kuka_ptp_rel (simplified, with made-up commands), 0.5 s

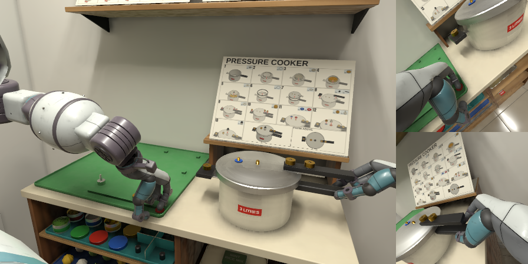R joints 98 61 -53 81 126 -58 9, 828 -326 109, -20 80 -57, 97 25 0, 11, tips 22 36 153, 23 80 154, 9 55 78. L joints 131 48 -98 136 61 -87 95, 583 88 10, -14 -1 -99, -99 -9 14, 24, tips 24 -27 133, 25 -88 135, 9 -54 93. Torso joints 291. Base. Camera 137 -352 455, 79 52 -32, 56 -83 1

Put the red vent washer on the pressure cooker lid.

R: GRIP(0.0)
R: SET_thumb({thumb_x 0.6, thumb_y -1.0, thumb_z 0.8})
L: PTP_REL {A1 -0.51, A2 0.57, A3 0.24, A4 -2.59, A5 -0.19, A6 1.35, A7 -2.82}
L: GRIP(25.0)
L: SET_index({index_x -0.7, index_y -1.2, index_z -0.1})
